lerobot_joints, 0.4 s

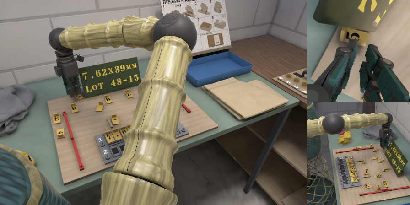R joints 113 5 70 87 -66 -75 -70, 712 202 66, -1 -1 -100, -59 -81 1, 16. Torso joints 497. Base. Camera -9 -295 632, 78 15 -61, 21 -98 2
{"j1.pos": 112.5, "j2.pos": 5.4, "j3.pos": 69.6, "j4.pos": 87.3, "j5.pos": -65.5, "j6.pos": -74.9, "j7.pos": -69.5, "grip.pos": 14, "t1.pos": 497.4, "forward.pos": 0.0, "left.pos": 0.0, "turn_left.pos": 0.0}

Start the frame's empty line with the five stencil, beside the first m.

{"j1.pos": 111.2, "j2.pos": 2.4, "j3.pos": 70.0, "j4.pos": 81.5, "j5.pos": -65.5, "j6.pos": -75.9, "j7.pos": -73.3, "grip.pos": 14, "t1.pos": 497.9, "forward.pos": -0.1, "left.pos": 0.0, "turn_left.pos": 0.0}
